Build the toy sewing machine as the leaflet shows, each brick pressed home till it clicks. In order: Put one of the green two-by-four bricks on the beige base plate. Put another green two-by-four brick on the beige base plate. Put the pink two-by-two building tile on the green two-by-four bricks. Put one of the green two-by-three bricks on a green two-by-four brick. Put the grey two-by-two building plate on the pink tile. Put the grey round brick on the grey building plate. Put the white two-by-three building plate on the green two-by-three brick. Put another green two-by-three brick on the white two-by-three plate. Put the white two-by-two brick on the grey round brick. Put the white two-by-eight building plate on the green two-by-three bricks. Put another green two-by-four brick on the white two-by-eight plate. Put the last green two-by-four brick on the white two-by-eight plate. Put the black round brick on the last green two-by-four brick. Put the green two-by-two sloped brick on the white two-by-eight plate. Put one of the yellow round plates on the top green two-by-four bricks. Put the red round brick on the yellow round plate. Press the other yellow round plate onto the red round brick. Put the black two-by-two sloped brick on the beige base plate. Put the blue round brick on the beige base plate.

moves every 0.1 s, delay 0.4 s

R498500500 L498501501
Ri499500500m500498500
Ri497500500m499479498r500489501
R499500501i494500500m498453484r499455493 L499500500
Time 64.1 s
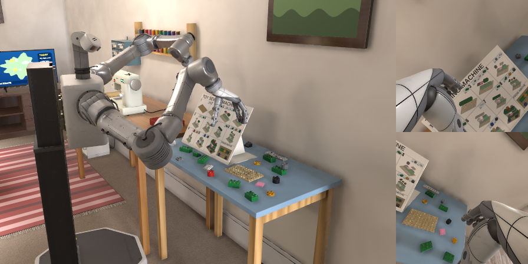C518 R532596577500600500593500536104t509490633i525612635m507613635r489613631e468599509 L507590697500600500407500464104t509510633i525388635m506387635r489387631e427539755

Ri493500499m500441458r499437468
Rm501457454r500445443
Rm502481466r501474448
Rr501494475
Rm500498493r501499493
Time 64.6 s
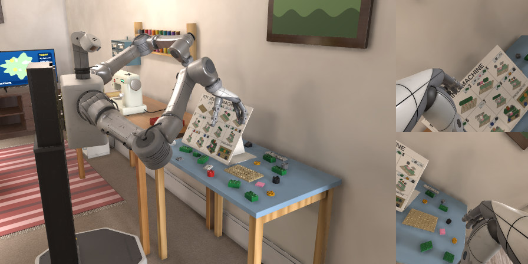C518 R532596577500600500593500536095t509490633i522612635m505590632r488597632e467599509 L507590697500600500407500464104t509510633i525388635m506387635r489387631e427539755

Rm500500495r501500497
hold
Rr500501498
hold
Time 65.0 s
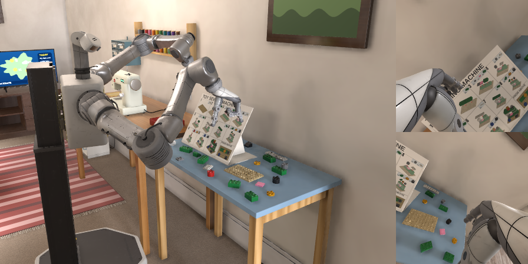C518 R532596577500600500593500536074t509490633i517612634m507547586r489543574e468599509 L507590697500600500407500464104t509510633i525388635m506387635r489387631e427539755

R501503502t501505501i499491502
R506508506500499500500t501509501i499488502
R514515512t502511500i500486501
R523523519500498500500t502510500i500488499
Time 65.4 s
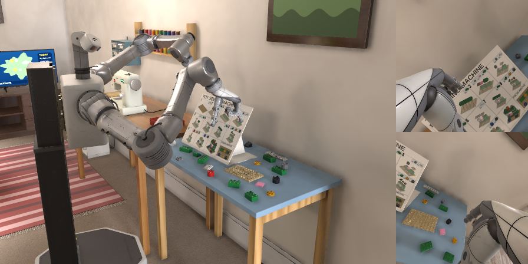C518 R532596577500600500593500536074t509490633i517612634m507547581r489543571e468599509 L507590697500600500407500464104t509510633i525388635m506387635r489387631e427539755

R530530523500497499500t502509499i500490495
R534534526500497499500t502510496i500491492
R535536528500497499500t502511492i500491490
R535536529500497499500t502510490i500491492
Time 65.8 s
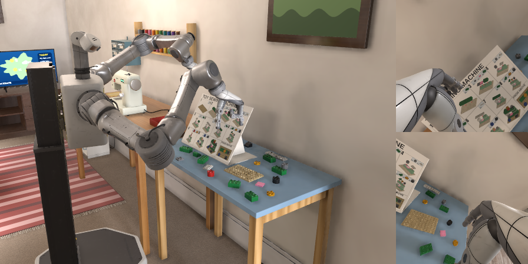C518 R536600580499600500593501537056t510500634i516598636m507547581r489543571e469600511 L507590697500600500407500464104t509510633i525388635m506387635r489387631e427539755

R536536528500497499500t502510492i500495496
R536535528500497499500t501503496i500496499
R536536528500497498500t500501498i500497500
R536536529501496498500t500500499
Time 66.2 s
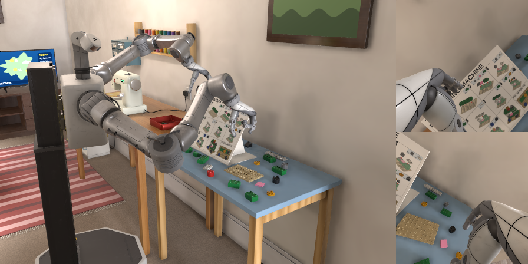C518 R550614591499600500591501541036t513514628i516585626m507547581r489543571e477607520 L507590697500600500407500464104t509510633i525388635m506387635r489387631e427539755

R536536528501496498500t500502500i500499500
R536536528500497499500t500503500
R536536528500497499500t500501500i500498499
R536535528500497498500t500504499i501494498m500500498r500500498
